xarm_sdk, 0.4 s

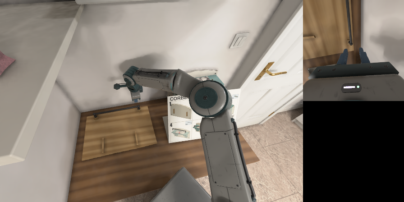R 228 665 175, 12 24 -96, 42 87 27, 36. Base. Head 50 50. Camera -27 209 761, 41 49 -77, 76 -65 0
arm.set_servo_cartesian([228.4, 665.2, 175.1, 164.5, 0.0, 153.9])
arm.set_gripper_position(276)
base.move(0.0, 0.0, 0.0)
head.move(49.7, 50.4)

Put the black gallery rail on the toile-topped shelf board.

arm.set_servo_cartesian([152.8, 707.1, 121.3, 165.0, 0.1, 153.1])
